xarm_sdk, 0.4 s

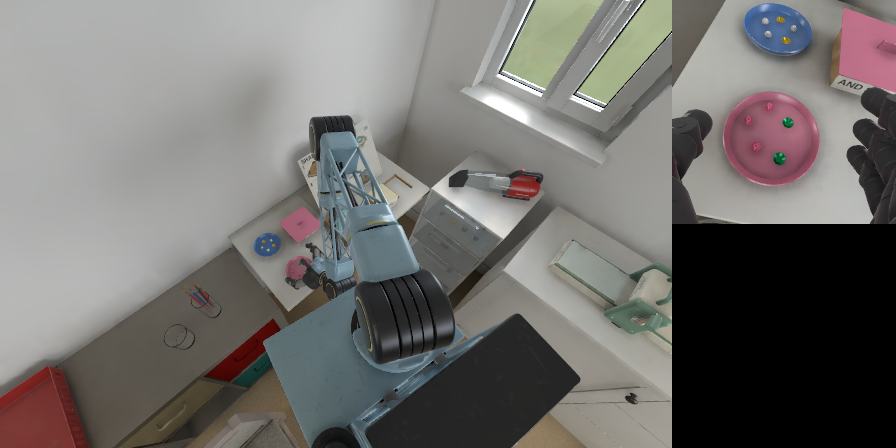R 487 30 77, 77 18 -61, 35 -92 17, 129, tips 0 -78 176, 30 75 178, 0 75 178, -30 75 178. Camera 0 167 1132, 46 -28 -84, -52 -85 0
arm.set_servo_cartesian([486.7, 30.0, 76.7, 164.7, -50.7, 32.5])
arm.set_gripper_position(722)
arm.move_thumb(0.0, -77.7, 176.2)
arm.move_index(30.3, 74.9, 178.3)
arm.move_middle(0.0, 75.0, 178.5)
arm.move_ring(-30.3, 75.5, 178.4)

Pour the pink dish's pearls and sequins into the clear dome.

arm.set_servo_cartesian([504.1, 39.9, 57.2, 164.7, -50.6, 32.4])
arm.set_gripper_position(724)
arm.move_thumb(0.0, -77.6, 176.3)
arm.move_index(30.3, 75.3, 178.3)
arm.move_middle(0.0, 75.3, 178.4)
arm.move_ring(-30.3, 75.8, 178.3)
